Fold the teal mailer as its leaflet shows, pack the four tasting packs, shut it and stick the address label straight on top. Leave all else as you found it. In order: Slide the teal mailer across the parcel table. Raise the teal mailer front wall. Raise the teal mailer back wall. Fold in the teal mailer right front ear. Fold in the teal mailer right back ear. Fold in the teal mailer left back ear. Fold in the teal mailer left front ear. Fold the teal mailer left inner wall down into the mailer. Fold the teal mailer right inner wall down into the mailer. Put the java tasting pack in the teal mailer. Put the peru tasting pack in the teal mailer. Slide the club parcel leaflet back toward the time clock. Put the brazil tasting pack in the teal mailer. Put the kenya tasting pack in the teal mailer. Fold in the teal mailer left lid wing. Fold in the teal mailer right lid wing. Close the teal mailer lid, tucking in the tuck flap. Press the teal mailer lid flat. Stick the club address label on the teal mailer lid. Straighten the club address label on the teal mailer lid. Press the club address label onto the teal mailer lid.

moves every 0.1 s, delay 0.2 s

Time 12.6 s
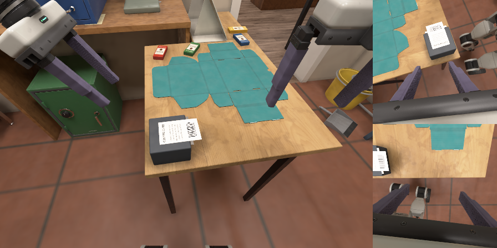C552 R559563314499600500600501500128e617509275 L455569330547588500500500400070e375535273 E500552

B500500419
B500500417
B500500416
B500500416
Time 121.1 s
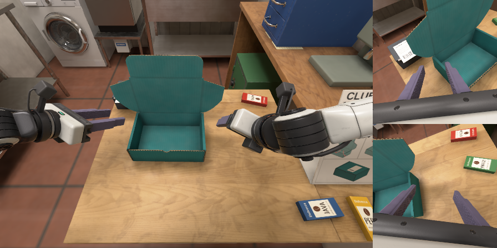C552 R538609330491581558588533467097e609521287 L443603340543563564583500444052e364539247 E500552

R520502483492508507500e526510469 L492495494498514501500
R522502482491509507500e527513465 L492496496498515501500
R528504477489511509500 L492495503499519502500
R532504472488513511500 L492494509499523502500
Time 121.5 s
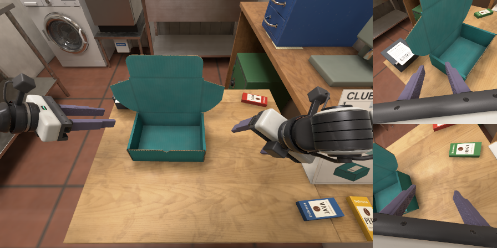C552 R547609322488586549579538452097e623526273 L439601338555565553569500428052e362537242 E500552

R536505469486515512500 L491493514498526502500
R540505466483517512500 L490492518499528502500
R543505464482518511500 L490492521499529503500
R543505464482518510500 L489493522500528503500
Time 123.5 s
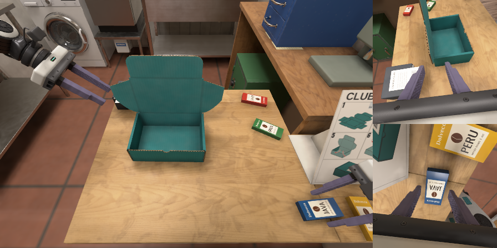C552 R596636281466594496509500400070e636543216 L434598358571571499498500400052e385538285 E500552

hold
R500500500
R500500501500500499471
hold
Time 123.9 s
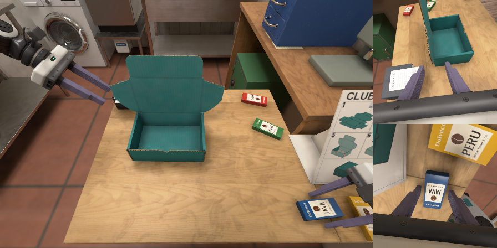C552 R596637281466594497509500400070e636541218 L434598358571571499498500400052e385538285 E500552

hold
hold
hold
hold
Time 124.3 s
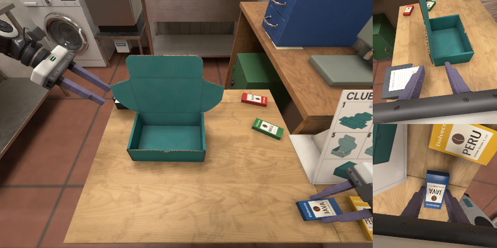C552 R596637281467594497509500400049e636541218 L434598358571571499498500400052e385538285 E500552

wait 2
R496480503
R490463508500503501500
R476468517500510500500
R464483527499516500500
R457491534499519501500
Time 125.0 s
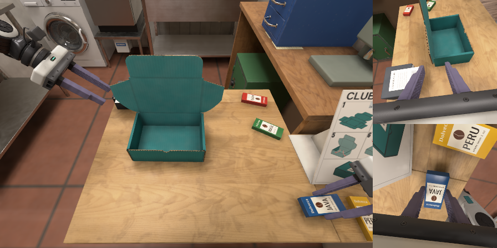C552 R594629283466594498507500400048e636541216 L434598358571571499498500400052e385538285 E500552

R455493535500520501500
R454492534501520500500
R453491534501520500500
R453489533501520501500e490491554
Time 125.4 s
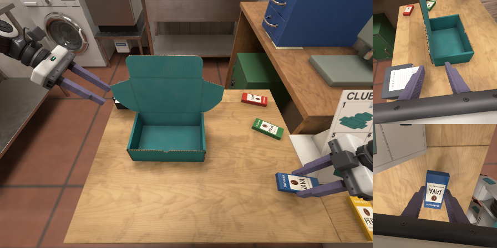C552 R576624296467594506480499402048e637539231 L434598358571571499498500400052e385538285 E500552

R454488533501520501500e484488555
R455487532501520501500
R455487532500520500500
R454487532500520501500
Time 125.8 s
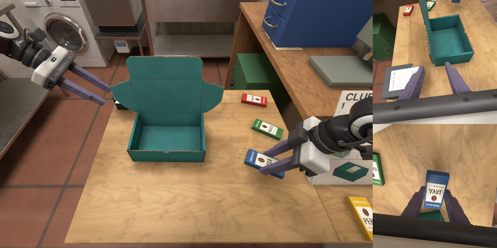C552 R555620311471594516452500412048e633536256 L434598358571571499498500400052e385538285 E500552

R454488531501520501500
R453490527501520500500
R450493522500520500500e450494546
R447496517500520501500e445494541
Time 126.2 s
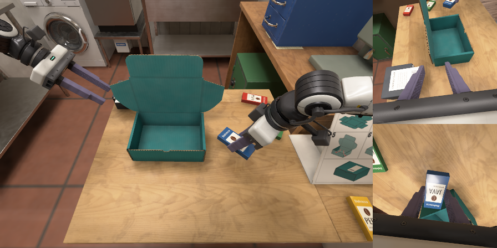C552 R535614325477594524428500431048e618531280 L434598358570571499498500400052e385538285 E500552

R446498514501520501500
R446499513501520500500
R446499512501520500500
R446499511501520501500
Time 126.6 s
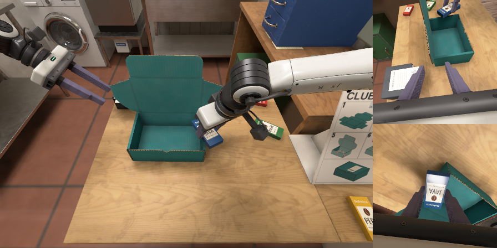C552 R512612333485594530410500456048e594529299 L434598358570571499498500400052e385538285 E500552

R446499512501520501500e435502510
R446499512501520501500
R450499511501518500500
R469500506501511500500
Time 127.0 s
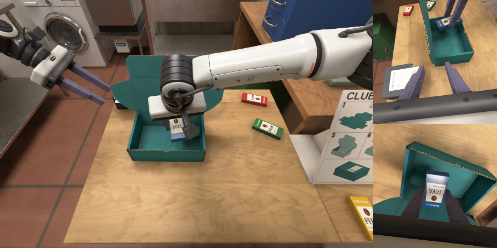C552 R488612338495594533401500485048e564531307 L434598358570571499498500400052e385538285 E500552

hold
R501500501
hold
hold
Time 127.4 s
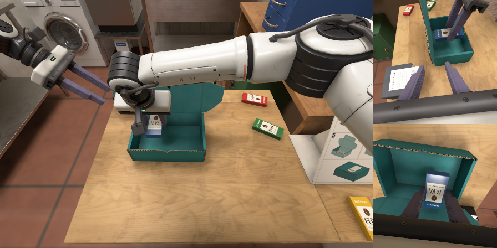C552 R474612341502594534400500503048e546533306 L434598358571571499498500400052e385538285 E500552

hold
R500522500
R500543501
R499552501
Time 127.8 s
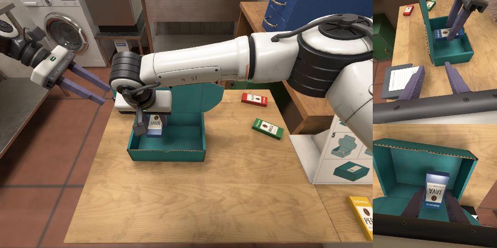C552 R474612341501594534400500503048e547533306 L434598358571571499498500400052e385538285 E500552

R499548500
R500533500
R500517500500500501516
R500507500
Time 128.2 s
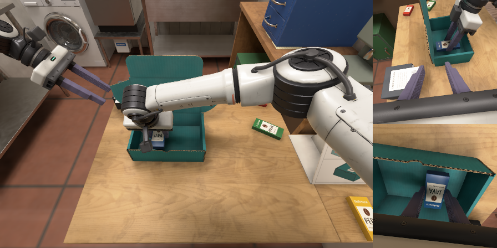C552 R474632341501594534400500503048e543545305 L434598358571571499498500400052e385538285 E500552

R500502500500500500500
hold
hold
hold
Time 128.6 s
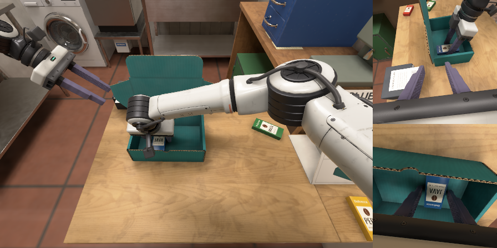C552 R474637341501594534400500503064e543548305 L434598358571571499498500400052e385538285 E500552

R500475496
R501451491500500500532
R506446490
R513454491
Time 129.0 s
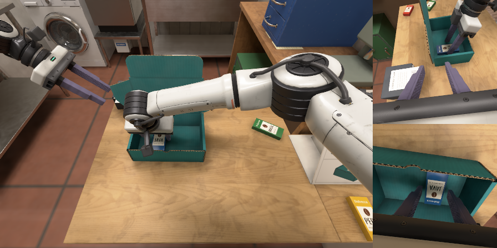C552 R474629340500594534400499503064e544545305 L434598358571571499498500400052e385538285 E500552

R530471493
R546487494e544484502
R556495496
R559498496
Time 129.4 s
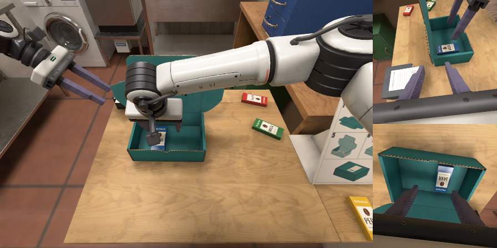C552 R484613336500594535400499503095e554534307 L434598358571571499498500400052e385538285 E500552

R560500496499501499500
R560500495
R559501491e554495481
R558502486e554496476
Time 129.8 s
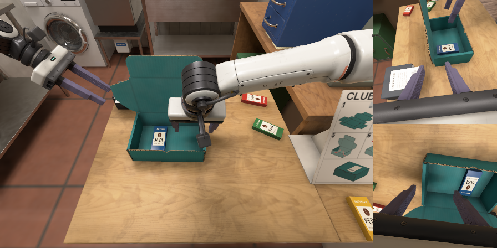C552 R509612335500594534400499503096e578530305 L434598358571571499498500400052e385538285 E500552

R556504480e551499472
R553505476e548501468
R552506474500501499500e547503463
R553506474e547504456
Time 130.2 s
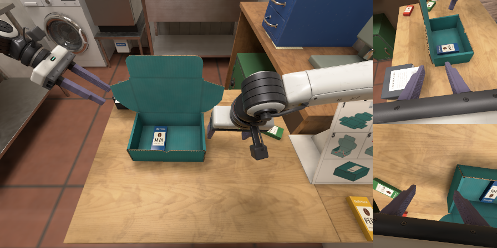C552 R534613328500594534400499503096e602529294 L434598358571571499498500400052e385538285 E500552

R553505474e546506448
R553505474499501500500e540508441
R552506474
R552506474
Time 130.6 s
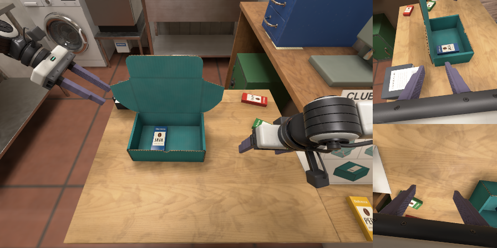C552 R554615318501594535400499504096e623531274 L434598358571571499498500400052e385538285 E500552

R553506474500501499500
R553505473
R552504473
R551502471e489516418
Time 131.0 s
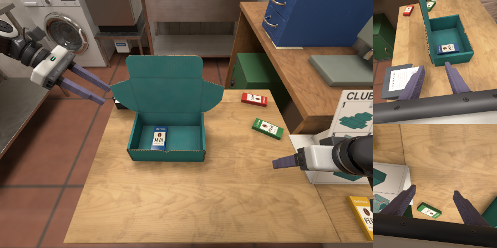C552 R580618305501594534400499505096e637537241 L434598358571571499498500400052e385538285 E500552

R548497468e480514422
R545492465e472511428
R544492463499501499500e469504437
R543495464e468501448
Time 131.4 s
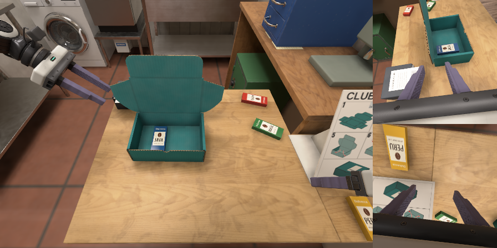C552 R601617291501594535400499505096e632544204 L434598358571571499498500400052e385538285 E500552

R543508470
R540519477
R526516487
hold
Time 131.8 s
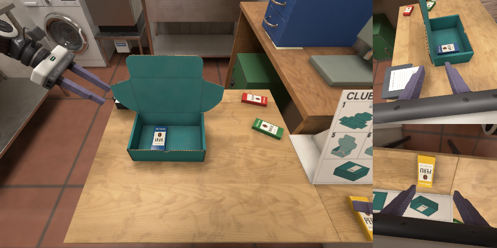C552 R621618277501594534400499506096e619545181 L434598358571571499498500400052e385538285 E500552

hold
hold
R502514501500500500488e501506501
R504528501500499500480
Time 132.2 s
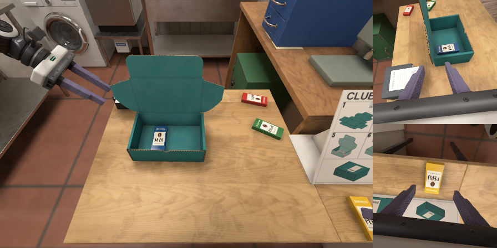C552 R625621275502594534400500506096e617545178 L434598358571571499498500400052e385538285 E500552

R503533501500498500500
R502530501500499500474
R501522500e502507504
R500512500
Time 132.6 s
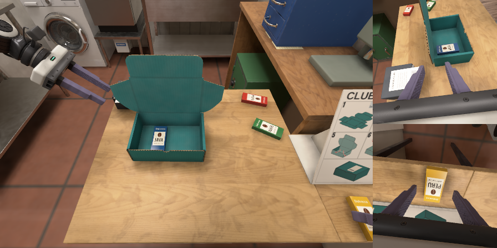C552 R626633275501594534400500504082e619547180 L434598358571571499498500400052e385538285 E500552

R500505500
hold
hold
R500500499500500500471
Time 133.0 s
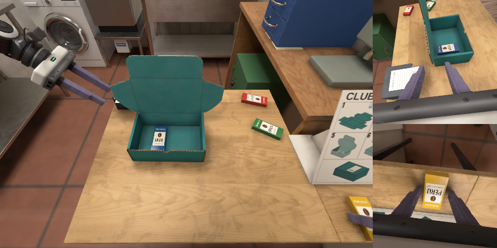C552 R626638275501594534400500504070e620549182 L434598358571571499498500400052e385538285 E500552

hold
hold
hold
hold
hold
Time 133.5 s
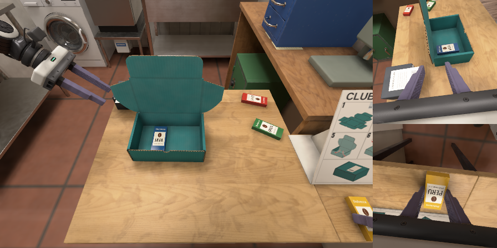C552 R626638275501594534400500504049e620549182 L434598358571571499498500400052e385538285 E500552

hold
R500500500500500500490
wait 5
R496481504
R489465509
R476473518e509498510
R465489527e518505526
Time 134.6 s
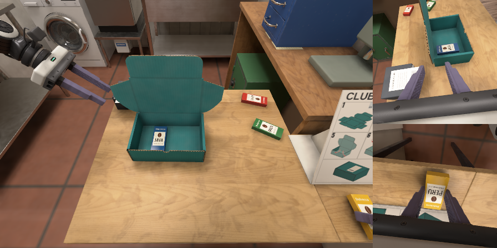C552 R625632276501594534400500504048e619548181 L434598358571571499498500400052e384538285 E500552

R458499533e525505540
R456502535e529497553
R456502535e530482567
R455503535e525476579
